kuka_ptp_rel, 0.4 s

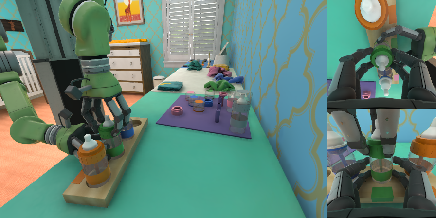R joints -23 -9 40 31 -79 46 134, 527 150 59, 51 85 -14, 86 -51 -1, 46, tips 19 -31 146, 18 31 146, -18 31 146, -18 -31 146. L joints -5 -10 82 24 39 -117 92, 530 156 115, 0 0 -100, -67 -74 -1, 37, tips 19 28 146, 18 -26 146, -18 -24 146, -18 26 146. Torso joints 713. Base. Camera 925 160 322, -85 33 -40, 38 92 -5

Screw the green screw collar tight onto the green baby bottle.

R: GRIP(31.8)
L: PTP_REL {A1 0.10, A2 0.39, A3 -4.21, A4 5.88, A5 1.68, A6 -2.83, A7 -42.68}
L: GRIP(22.0)
L: SET_thumb({thumb_x -0.2, thumb_y -3.5, thumb_z -2.0})
L: SET_index({index_x 0.0, index_y 5.0, index_z -4.0})
L: SET_middle({middle_x 0.0, middle_y 4.4, middle_z -4.0})
L: SET_ring({ring_x 0.0, ring_y -4.5, ring_z -4.0})
